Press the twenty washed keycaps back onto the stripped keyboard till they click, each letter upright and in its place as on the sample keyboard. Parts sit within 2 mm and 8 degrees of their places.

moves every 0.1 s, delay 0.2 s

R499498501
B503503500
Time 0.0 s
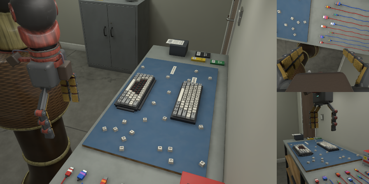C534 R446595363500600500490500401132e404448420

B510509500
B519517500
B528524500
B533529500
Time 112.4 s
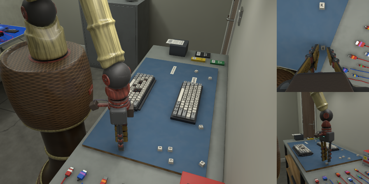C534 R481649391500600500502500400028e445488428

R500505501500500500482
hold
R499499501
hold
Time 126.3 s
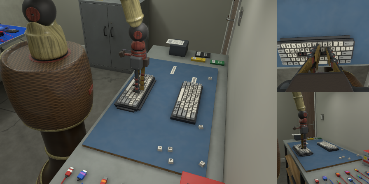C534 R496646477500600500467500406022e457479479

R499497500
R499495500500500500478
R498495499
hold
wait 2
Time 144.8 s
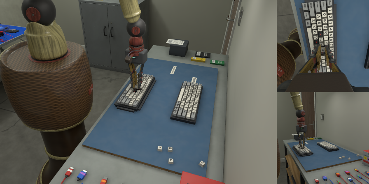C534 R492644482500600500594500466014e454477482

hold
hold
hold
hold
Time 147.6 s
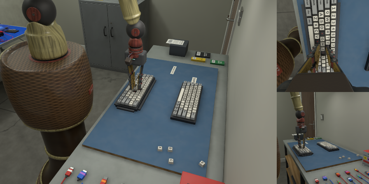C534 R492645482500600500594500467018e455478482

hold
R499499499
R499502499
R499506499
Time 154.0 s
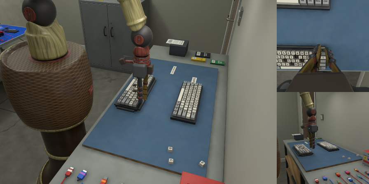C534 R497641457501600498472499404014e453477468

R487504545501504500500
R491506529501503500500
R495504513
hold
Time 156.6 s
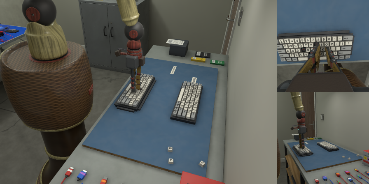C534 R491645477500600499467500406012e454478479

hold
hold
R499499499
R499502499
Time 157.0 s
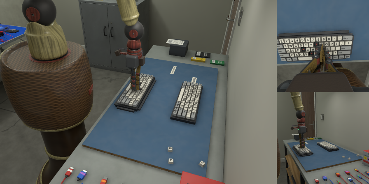C534 R491645477500600499467500406000e454478479

R499506499
R499510499
R499512500
R499512499
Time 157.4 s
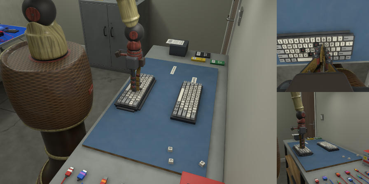C534 R491647477500600500467500406000e455479479

hold
hold
R499500499
R500491497500500500522
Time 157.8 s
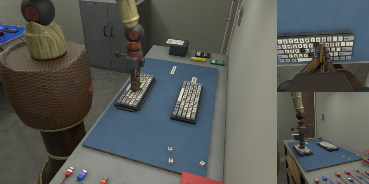C534 R491647477500600500467500406000e456480479

R504486487500499500500
R507487473500498500500
R514491456500497499500
R520495444500497500500
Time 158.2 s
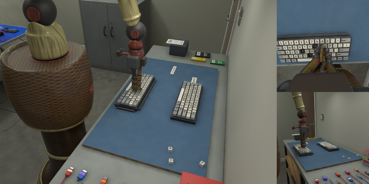C534 R494643470500600500469500405007e454477476

R523497439500497500500
R523499439500496500500
R522499440499496500500
R522498439499496500500
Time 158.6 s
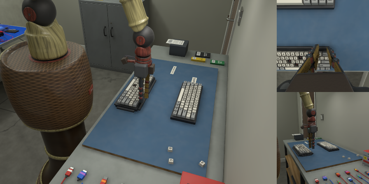C534 R503643448500600501473501404028e457480462

R523498439499496499500
R523498439498496499500
R523498440498496500500
R523499440499496500500
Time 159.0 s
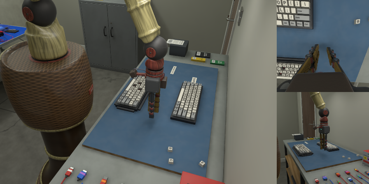C534 R513643422500600501479501402028e460486448

R523503441499496500500
R521507444499497499500
R516510459498497499500
R509511476
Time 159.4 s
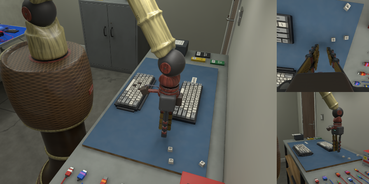C534 R523645397500600501484501401028e465496434

R503507492
hold
Re507501496
R500498502500500500500
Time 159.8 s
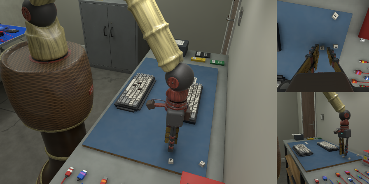C534 R525649390500600500486500401028e466501431

hold
hold
hold
hold
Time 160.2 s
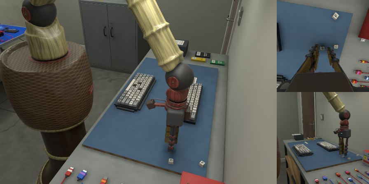C534 R526649390500600500486500401028e467501431

R498497502
hold
R499498502
hold
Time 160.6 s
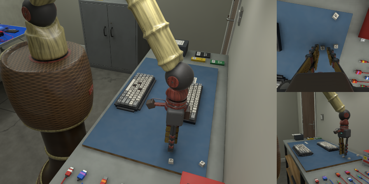C534 R525648390500600500486500401028e467500431

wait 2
R499503501
R499508501
R499509501
R499505501500500500482
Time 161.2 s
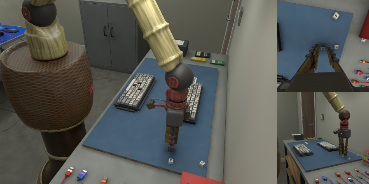C534 R525651391500600500486500401028e468502430

R499501501
hold
R499498501
hold
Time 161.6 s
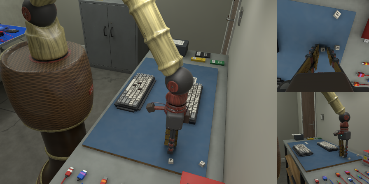C534 R526652391500600500486500401028e468503430

hold
hold
hold
R499496502
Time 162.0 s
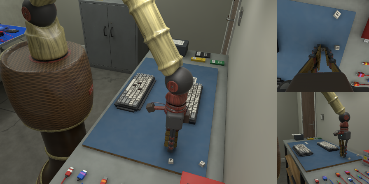C534 R525652391500600500486500401014e468503430

R497486507500501499495
R494475516
R487471535499502500500
R481477552500503501500
R478486561500503501500
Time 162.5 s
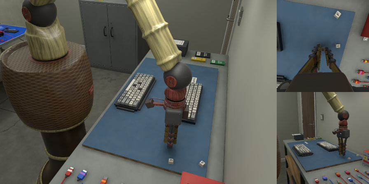C534 R524646395501600500484500401014e465494436

R478493563501503500500
R479498563501503500500
R478499562501504501500
R478499562501504501500
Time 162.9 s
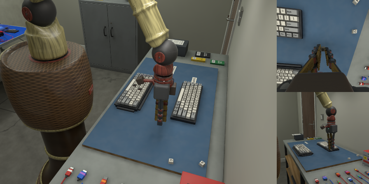C534 R515641420501600499480499402014e460484450

R478499562501503500500
R477499563501503500500
R477499563501503500500
R478499563501503500500
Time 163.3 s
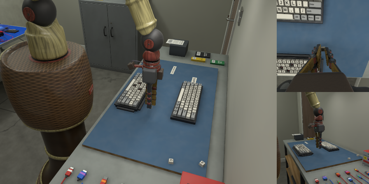C534 R506641446500600499475499403013e457479464

R478500563502504500500
R478501562502504501500
R479503559502503501500
R484505546501502500500
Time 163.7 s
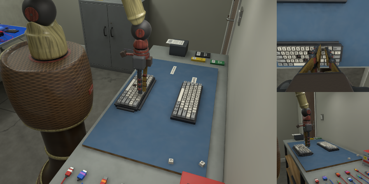C534 R496641473501600499470499405013e453475479

R489506529
R494503513502501500500
hold
hold
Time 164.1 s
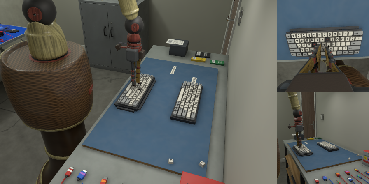C534 R490644490500600499467499405013e453476487

hold
hold
hold
R499500499
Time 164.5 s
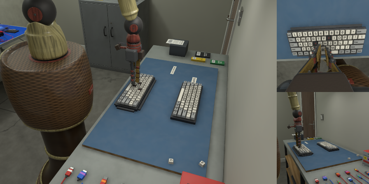C534 R490644490500600500467500406013e453476487

R499500498
hold
hold
hold
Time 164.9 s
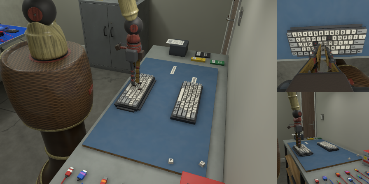C534 R490644490500600500467500406013e453476487

R499501499
R499504499
R499505499
R499503499500500500510
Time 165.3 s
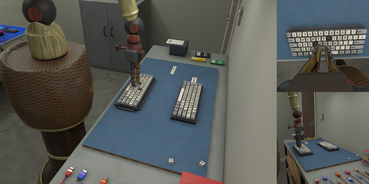C534 R490645490500600500467500406013e454477487

R499501499500500500508
R499500499
hold
hold
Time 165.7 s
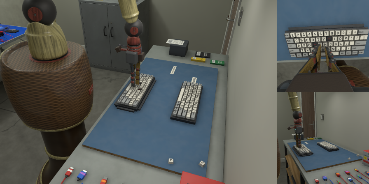C534 R490646490500600500467500406018e455478487

hold
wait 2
R499497500
R499495499500500500478
hold
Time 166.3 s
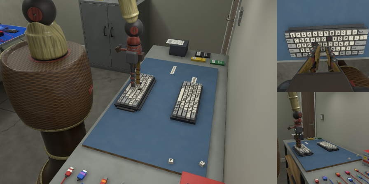C534 R490646490500600500467500406022e455478487

hold
hold
hold
hold
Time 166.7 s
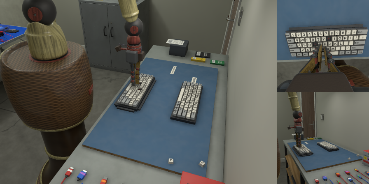C534 R490645490500600500467500406000e455477487

hold
R499502500
R499506499
R499510499
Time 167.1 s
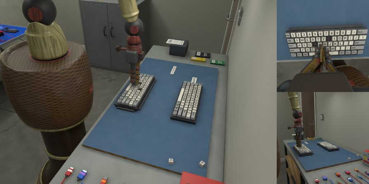C534 R490645490500600500467500406000e455478487

R499512499
R499512499
hold
hold
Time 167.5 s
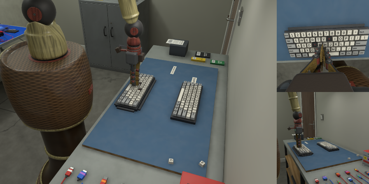C534 R490647490500600500467500406000e457479487

R499501499
R499491497499500499522
R503487486
R505487472500499500500
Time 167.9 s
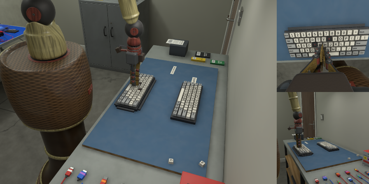C534 R490647490500600500467500406000e455478487

R510492456500497500500
R515495444500497499500
R517497439500497500500
R517498438499497500500
